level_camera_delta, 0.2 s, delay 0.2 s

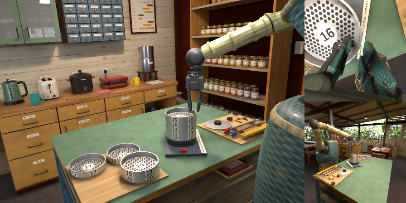R 184 329 1032, -2 100 0, 97 2 -24, 24. Camera 529, -2 27 96, 100 6 0

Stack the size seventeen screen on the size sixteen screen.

R428488465500500499500
